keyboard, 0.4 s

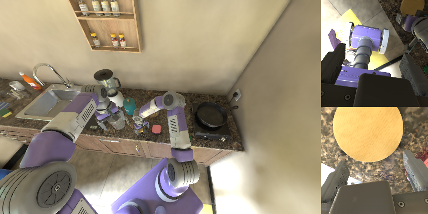R -153 836 420, 0 100 0, 78 0 63, 94. L -257 516 305, 0 100 0, 78 0 63, 94. Camera 875, 0 78 63, 100 0 0

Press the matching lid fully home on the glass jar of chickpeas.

R> a10 f14 w13
